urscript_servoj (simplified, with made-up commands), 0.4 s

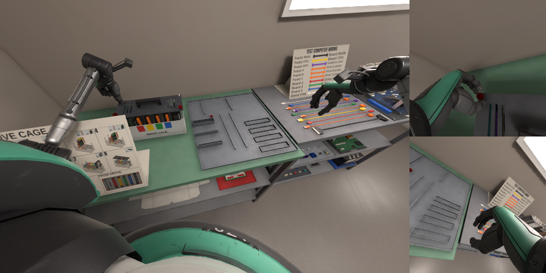R joints 51 38 -28 83 49 -79 3, 609 -274 236, 0 -1 -100, 96 27 -1, 28, tips 15 25 124, 24 68 125, 7 68 125, -10 40 66, -21 39 60. L joints 27 50 -1 83 19 -86 49, 505 579 185, 1 0 -100, -52 -85 -1, 22, tips 15 -28 125, 24 -65 126, 7 -65 126, -10 -41 65, -21 -39 59. Torso joints 368. Base. Head 17 49. Camera 85 22 572, 61 19 -77, 28 -96 -1
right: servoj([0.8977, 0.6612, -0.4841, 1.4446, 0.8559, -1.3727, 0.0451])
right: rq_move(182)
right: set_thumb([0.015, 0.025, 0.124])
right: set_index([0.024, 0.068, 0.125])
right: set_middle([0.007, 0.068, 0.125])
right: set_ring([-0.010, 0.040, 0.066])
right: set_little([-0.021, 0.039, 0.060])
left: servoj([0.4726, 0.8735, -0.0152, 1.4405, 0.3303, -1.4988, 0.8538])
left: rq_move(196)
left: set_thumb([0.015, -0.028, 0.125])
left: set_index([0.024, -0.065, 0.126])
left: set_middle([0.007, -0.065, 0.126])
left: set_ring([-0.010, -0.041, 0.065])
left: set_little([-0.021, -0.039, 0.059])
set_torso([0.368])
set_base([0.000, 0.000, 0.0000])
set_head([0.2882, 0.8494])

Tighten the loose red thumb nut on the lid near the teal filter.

right: servoj([0.8973, 0.6614, -0.4841, 1.4473, 0.8557, -1.3737, 0.0470])
right: set_index([0.024, 0.067, 0.125])
right: set_middle([0.007, 0.068, 0.126])
right: set_little([-0.021, 0.039, 0.059])
left: servoj([0.8553, 0.6526, -0.1727, 1.0369, -0.0949, -1.8623, 1.4604])
left: rq_move(229)
left: set_thumb([0.015, -0.031, 0.124])
left: set_index([0.024, -0.055, 0.126])
left: set_middle([0.007, -0.055, 0.126])
left: set_ring([-0.010, -0.040, 0.066])
set_head([0.2874, 0.8468])
